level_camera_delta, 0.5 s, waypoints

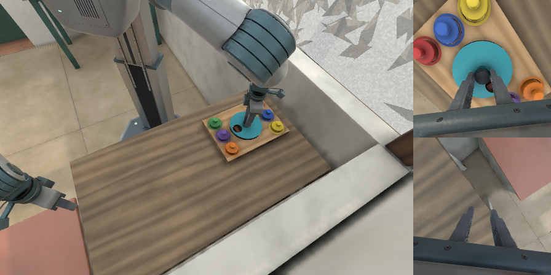R -455 705 134, 0 100 0, -96 0 28, 38. L 209 734 513, 0 100 0, -2 0 -100, 36. Base. Camera 804, 3 87 50, 100 -3 0

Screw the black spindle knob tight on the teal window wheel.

R500500500500502500500 L500500501500492500490 B500500500
